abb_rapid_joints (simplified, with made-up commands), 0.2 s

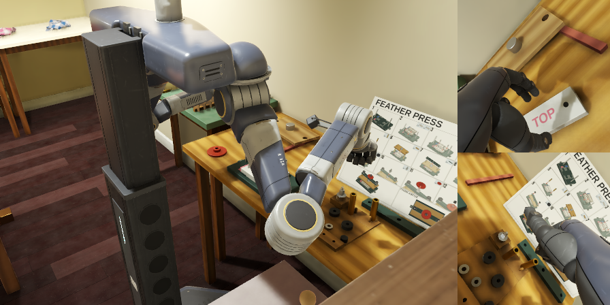R joints 101 61 -89 123 70 -69 -7, 375 -298 202, 0 0 -100, 91 42 0, 0, tips 65 96 80, 22 51 74, 5 51 78, -12 48 73, -29 46 64. L joints 90 29 -89 97 36 -60 -12, 465 291 45, 0 0 -100, -97 23 0, 56, tips 15 -11 124, 24 -83 126, 6 -82 125, -10 -40 66, -22 -39 59. Torso joints 645. Base. Camera -395 -868 807, 48 72 -51, 82 -57 -3
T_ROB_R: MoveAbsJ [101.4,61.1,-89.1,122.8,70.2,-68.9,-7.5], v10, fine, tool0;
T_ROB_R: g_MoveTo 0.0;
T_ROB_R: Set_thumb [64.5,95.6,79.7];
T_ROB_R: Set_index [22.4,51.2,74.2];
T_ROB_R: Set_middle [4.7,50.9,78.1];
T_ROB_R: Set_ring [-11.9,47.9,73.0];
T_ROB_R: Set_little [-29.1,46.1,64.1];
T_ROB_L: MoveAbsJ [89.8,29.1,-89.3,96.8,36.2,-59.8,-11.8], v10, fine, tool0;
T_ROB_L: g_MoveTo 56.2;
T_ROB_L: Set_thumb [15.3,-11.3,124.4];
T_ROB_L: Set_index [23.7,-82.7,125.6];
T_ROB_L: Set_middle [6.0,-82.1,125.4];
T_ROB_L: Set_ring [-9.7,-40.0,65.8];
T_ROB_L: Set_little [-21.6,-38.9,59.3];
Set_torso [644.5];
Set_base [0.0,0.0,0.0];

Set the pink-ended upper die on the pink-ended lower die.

T_ROB_R: Set_thumb [64.0,95.2,80.0];
T_ROB_R: Set_index [22.5,51.5,74.6];
T_ROB_R: Set_middle [4.7,50.8,78.0];
T_ROB_R: Set_little [-29.1,46.1,64.0];
T_ROB_L: MoveAbsJ [91.2,27.8,-90.6,94.4,36.4,-57.3,-13.9], v100, fine, tool0;
T_ROB_L: g_MoveTo 48.7;
T_ROB_L: Set_thumb [15.3,-15.7,124.4];
T_ROB_L: Set_index [23.7,-78.4,125.6];
T_ROB_L: Set_middle [6.0,-77.3,125.4];
T_ROB_L: Set_ring [-9.8,-40.1,66.1];
T_ROB_L: Set_little [-21.1,-39.1,59.5];
